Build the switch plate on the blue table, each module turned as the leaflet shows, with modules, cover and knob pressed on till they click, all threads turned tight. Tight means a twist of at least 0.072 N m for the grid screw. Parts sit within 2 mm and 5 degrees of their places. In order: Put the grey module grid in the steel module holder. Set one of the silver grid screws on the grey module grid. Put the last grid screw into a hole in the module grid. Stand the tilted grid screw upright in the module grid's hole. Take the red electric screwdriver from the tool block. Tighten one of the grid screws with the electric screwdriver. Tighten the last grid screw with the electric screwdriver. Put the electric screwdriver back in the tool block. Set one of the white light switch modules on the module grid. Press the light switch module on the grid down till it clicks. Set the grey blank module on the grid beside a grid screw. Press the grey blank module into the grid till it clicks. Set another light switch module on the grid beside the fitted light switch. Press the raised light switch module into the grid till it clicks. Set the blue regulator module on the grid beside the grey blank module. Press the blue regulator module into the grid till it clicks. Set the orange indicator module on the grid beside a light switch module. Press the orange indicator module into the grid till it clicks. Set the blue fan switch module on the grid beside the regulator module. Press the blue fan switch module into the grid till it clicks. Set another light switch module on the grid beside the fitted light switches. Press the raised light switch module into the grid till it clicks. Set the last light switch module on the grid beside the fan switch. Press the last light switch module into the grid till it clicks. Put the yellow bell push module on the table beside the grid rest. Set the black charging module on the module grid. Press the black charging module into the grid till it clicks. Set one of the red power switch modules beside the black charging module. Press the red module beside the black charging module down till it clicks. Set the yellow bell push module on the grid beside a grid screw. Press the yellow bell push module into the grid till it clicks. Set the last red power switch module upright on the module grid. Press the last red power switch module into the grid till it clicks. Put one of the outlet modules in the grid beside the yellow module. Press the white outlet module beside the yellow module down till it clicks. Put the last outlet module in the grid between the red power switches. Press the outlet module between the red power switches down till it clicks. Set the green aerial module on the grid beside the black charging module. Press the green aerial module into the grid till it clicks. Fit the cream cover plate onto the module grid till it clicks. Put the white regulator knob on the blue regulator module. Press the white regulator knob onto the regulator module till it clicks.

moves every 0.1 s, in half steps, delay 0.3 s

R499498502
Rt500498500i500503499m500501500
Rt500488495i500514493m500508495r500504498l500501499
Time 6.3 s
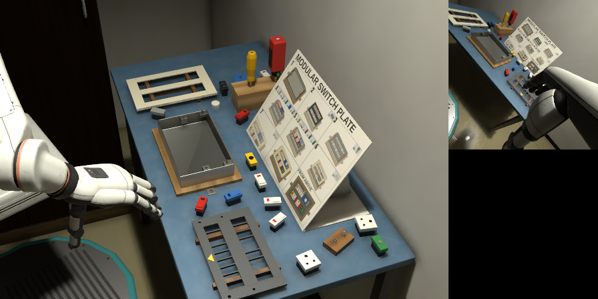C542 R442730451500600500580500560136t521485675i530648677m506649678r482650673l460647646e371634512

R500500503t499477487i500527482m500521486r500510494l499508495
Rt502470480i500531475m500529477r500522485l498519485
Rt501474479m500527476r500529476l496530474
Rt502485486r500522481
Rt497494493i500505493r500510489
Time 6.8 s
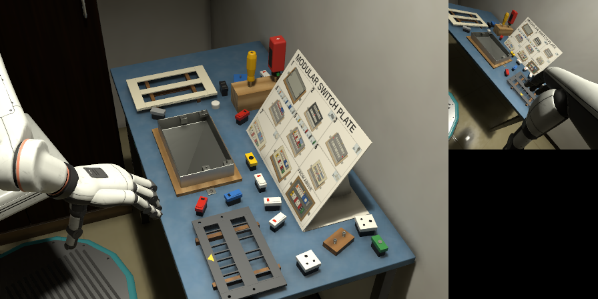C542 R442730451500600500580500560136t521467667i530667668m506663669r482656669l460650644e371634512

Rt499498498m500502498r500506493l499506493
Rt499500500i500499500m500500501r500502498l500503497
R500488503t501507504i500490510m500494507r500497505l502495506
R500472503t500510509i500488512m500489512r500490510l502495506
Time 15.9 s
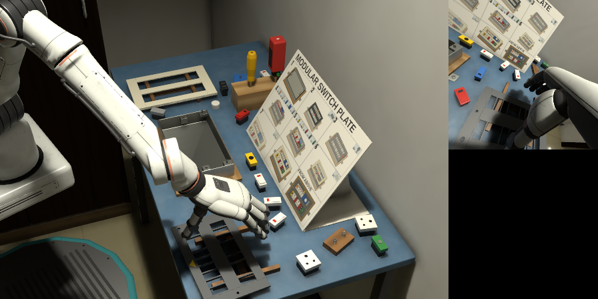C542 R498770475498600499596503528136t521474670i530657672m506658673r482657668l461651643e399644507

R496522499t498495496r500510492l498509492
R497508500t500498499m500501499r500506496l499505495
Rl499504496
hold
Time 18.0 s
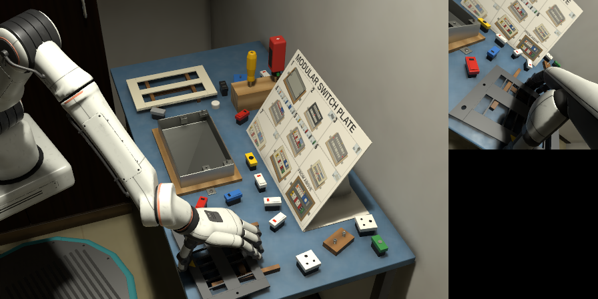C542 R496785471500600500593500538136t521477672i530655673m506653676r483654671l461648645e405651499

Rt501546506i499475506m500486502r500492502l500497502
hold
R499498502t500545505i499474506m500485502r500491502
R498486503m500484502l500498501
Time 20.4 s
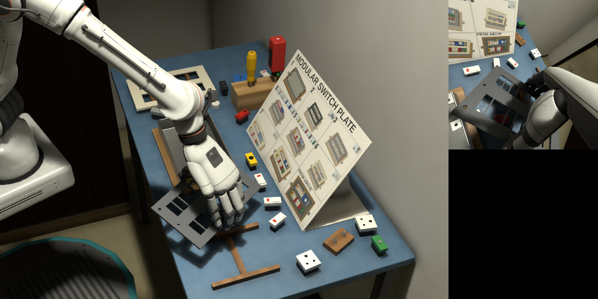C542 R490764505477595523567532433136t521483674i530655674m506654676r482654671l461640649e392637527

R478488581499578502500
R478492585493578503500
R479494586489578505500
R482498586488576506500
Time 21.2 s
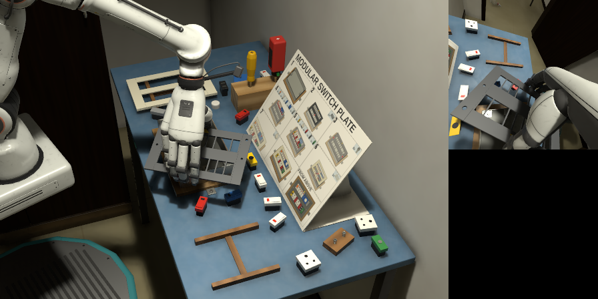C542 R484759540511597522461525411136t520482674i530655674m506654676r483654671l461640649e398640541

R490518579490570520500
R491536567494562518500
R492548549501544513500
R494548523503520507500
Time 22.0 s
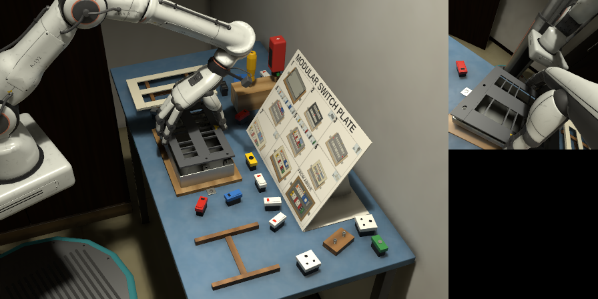C542 R480770565499600498405498469136t520482674i530655674m506654676r482654671l461640649e423660553

R500504500502500497500
R499506502500500493500
R497504500
R498504499t498539504r501487503
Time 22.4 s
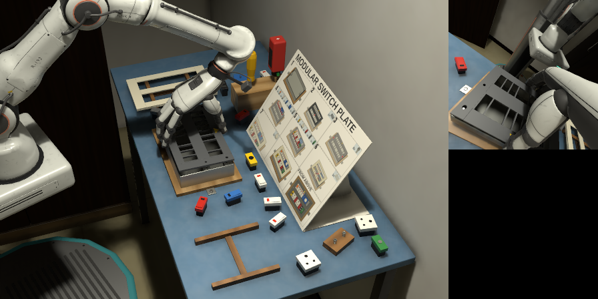C542 R480771565499600499405499469136t521482674i530655674m506654676r482654671l461640649e422660553

R498506499
R497508500
R498508499
R500508500
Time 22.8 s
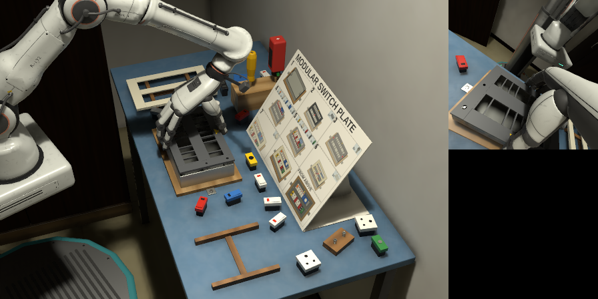C542 R480772565502600499405502469136t522482674i530655674m506654676r483654671l461640649e422659553

R500506500
R500502500
hold
hold
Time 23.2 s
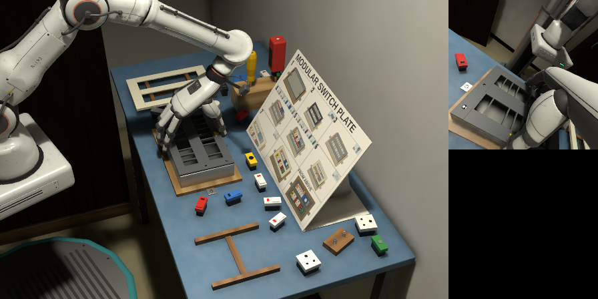C542 R480774565502600499405501469136t522482674i530655674m506654676r483654671l461640649e423660553

Rt498518504i499486505m500491502r500493502l500502499
Rt500499500i500499500m500500501r500500501l500501500
Ri500501499m500501499r500501499
Rt500500501i500502498m500502498r500502499l500502499
Rt500500501i500502499m500502498r500502498l500502499
R500494500t500499500i500502499m500502499r500503498l500503499
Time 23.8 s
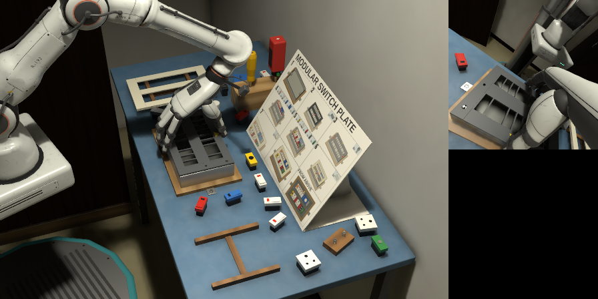C542 R480774565502600499405501469136t522479673i530655674m506655676r483654671l461641649e423660553

R498480499t500492496i500507495m500507494r500505496l499508495
R498464499t500486492i500511491m500513489r500512491l499518488
R498454499t502486491i500514489m500512489r500510491l500517489
R498452499t498492494i500508493m500509493r500509492
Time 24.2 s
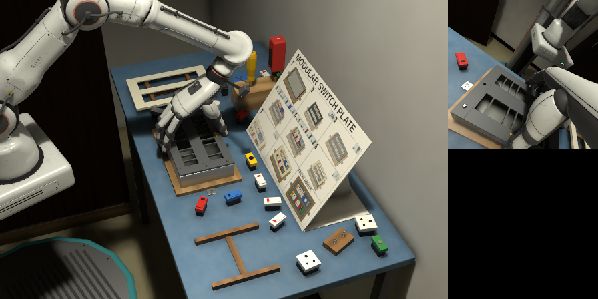C542 R480774565502600499405502469136t522479673i530658672m506658674r483657669l461643648e422659553

R498468499t495498497i500502498m500502499r500504497l500508494
Rt499500499i500497502m500499502r500501500l499506495
Ri500497503m500497503r500499502
hold
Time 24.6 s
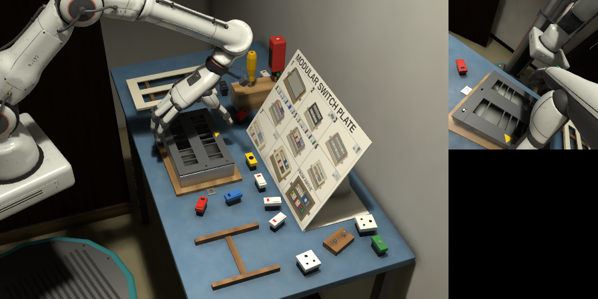C542 R480764565502600500405502469136t522464664i530671661m506671662r482669659l461660637e419656552

Ri500499501
hold
R497498498
hold
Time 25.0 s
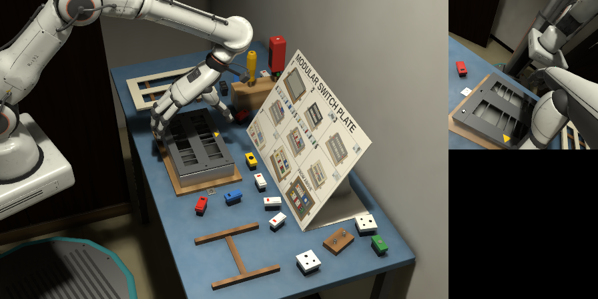C542 R480764565502600499405502469136t521465664i530668664m506669665r483669660l460665632e419656552

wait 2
Rt500501500i499499501m500498500
Rt500504503i497495504m500476504r499488504l500498502
Rt500511508i494488509m500425490r499440503l502469517
Rt496517510i493481511m502406461r502399469l506418512
Rt501516508m503425441r504408436l510397472
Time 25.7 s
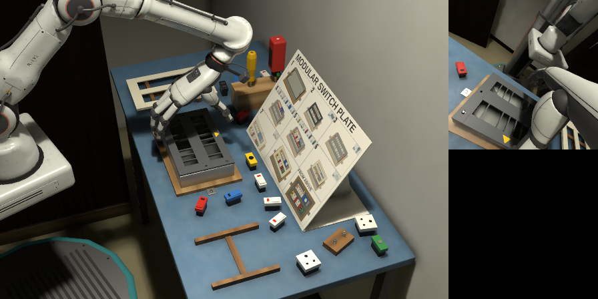C542 R480764565502600499405502469136t522465664i530668665m506667665r483669660l460665632e419656552

Rt503510505i497491504m503466451r505451435l508427439
Rt502504502l506471446
Rr500499489l501497473
Rr500500497l501500492
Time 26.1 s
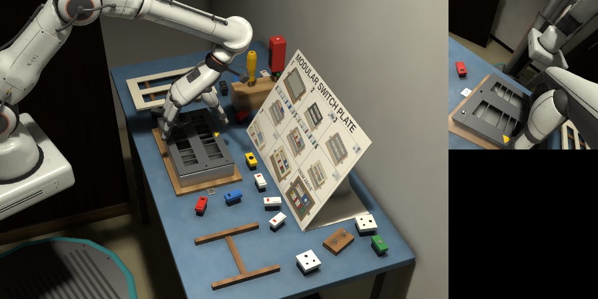C542 R480764565502600499405502469104t520482674i522649676m508566620r485561617l467566629e419656552

R498494499t500505501i500495501m500500499r500500498l500501495
R500482497t500511501i500490501
R501474496500498500500t500515501i500489501r500500499
R503474490500496500500t500513500i500492499
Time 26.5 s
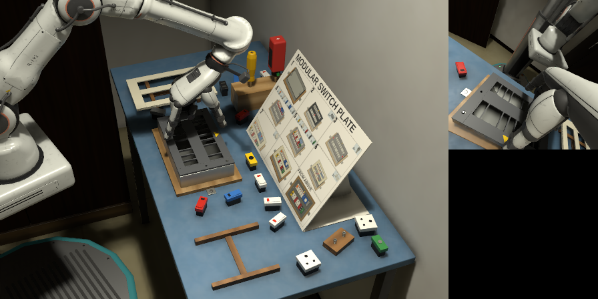C542 R480764565502600499405502469098t521485675i521646677m509562606r486557595l470555587e419656552

R509478481500490500500t500512500i500492499
R513480472502482501500t500513500i500490500
R520486462502476501500t500513500i500489500
R525494452500470503500t500512500i500488500
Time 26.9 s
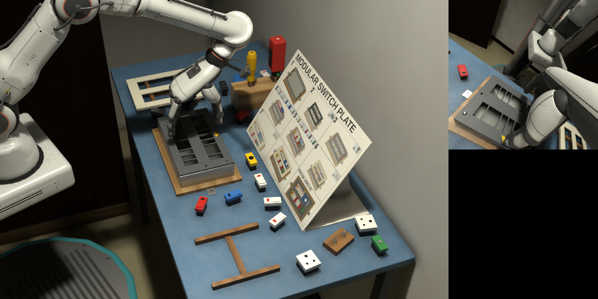C542 R481759563502600500406502467074t522501677i521632678m509562605r486557594l469555585e418655551

R530502445500466503500t500509498i500489499
R532508439500462503500t500509493i500488491
R535510434500458503500t500510486i501488484
R535510434500458500500t500508486i502489480
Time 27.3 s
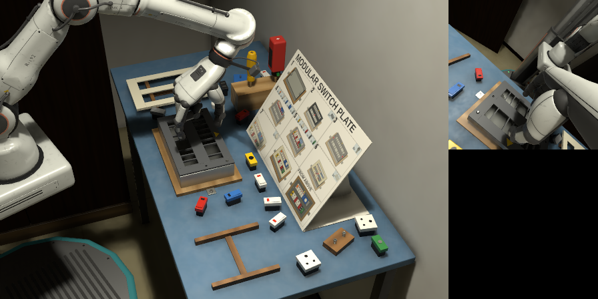C542 R486757554500600502414501448052t522516677i522618678m509562605r486557594l469555585e419655549

R537510435500458500500t500503493i502490487
R537508435499458502500t501505491i501490495
R540510435499458502500t502510493i501490499
R540510438499458502500t502512494i501495500
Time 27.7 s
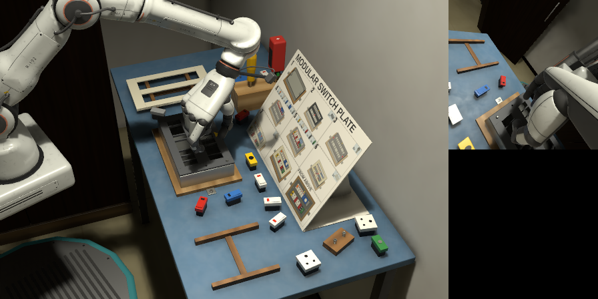C542 R494760541497600504434501424032t522529662i523601659m509562605r486557594l469555585e420655546

R542510439499458502500i500495500
R545510439499456502500t501505500i500497500
R546510440499456502500t500502500
R547510445499458502500
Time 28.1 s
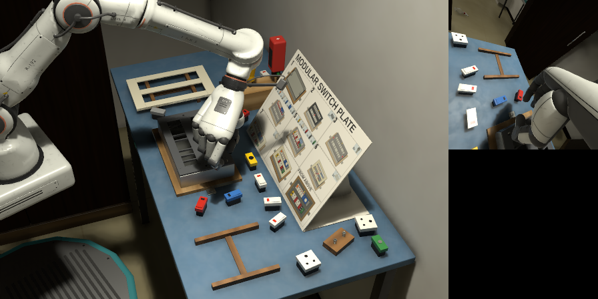C542 R502762527493600503462500408017t524539655i525592657m509562605r486557594l469555585e422656542

R548510448497458500500t500502499
R552510449497456500500i501496498m500500499r500500499l501500499
R555510451497456500500t500501500i500499500m500500501r500501500l501500500
R556510454498458499500t500501500i500497499m500501500r500500499
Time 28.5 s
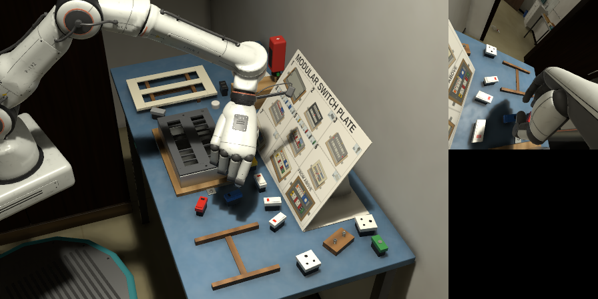C542 R513765514488599500494499400012t524542655i525590657m509561605r486557594l469555585e424658538

R556510457498458499500i500501500m500501501r500500501
R558508458497456498500
R559510459497458498500i500501500m500500501
R561508463497458498500
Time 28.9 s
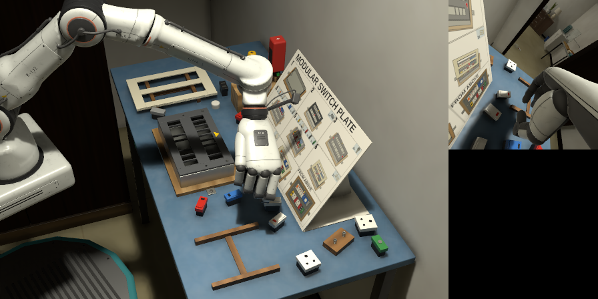C542 R525768503486599495526499404010t524544655i525588656m509562605r486557594l470556585e426661534

R563508464496458499500
R563510464497458498500
R562510466497458498500
R562508466497458498500
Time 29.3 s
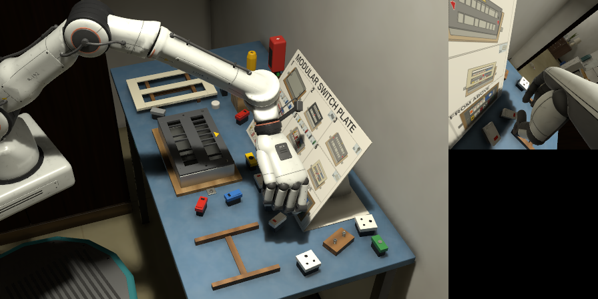C542 R539770494487598489556498417010t524545654i525589656m509562606r486557594l470555585e430666529

R561508467498458496500
R559510466498460496500
R554512470498466496500
R549516474498468496500
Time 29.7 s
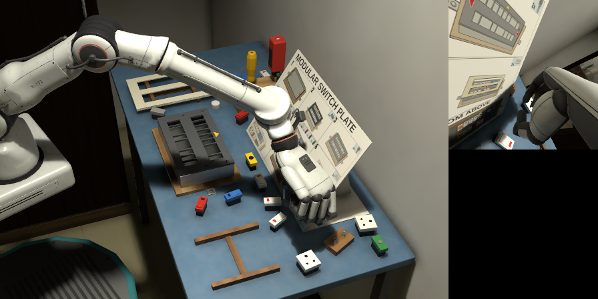C542 R553773486489598482579498439010t524545654i525589656m509562606r486557594l470555585e435673523

R537518480498474496500
R526520484499482494500
R517520493501490496500
R511520495501494496500
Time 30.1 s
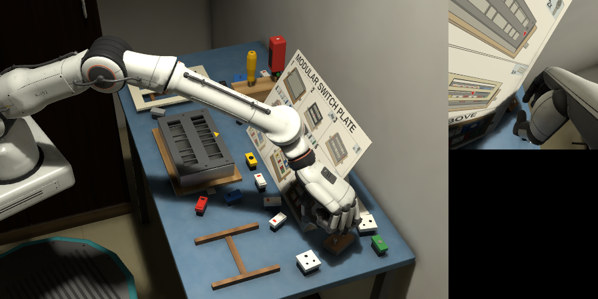C542 R564777479493597478592498462010t524545654i525589656m509562606r486557594l470555585e439682518

R504516498
R498506499500498497500
hold
hold
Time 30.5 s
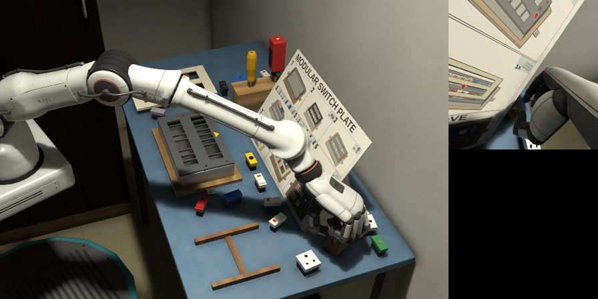C542 R568782477496597478595496469010t524545654i525589656m509562606r486557594l470555585e441687516

hold
hold
hold
R498496503
hold
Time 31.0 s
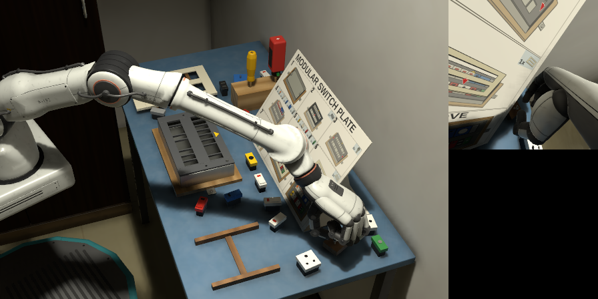C542 R568782477497597477595495469010t524545654i525589656m509562606r486557594l470555585e440686516

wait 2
R498504503
R498512506
R499518504
R499516502
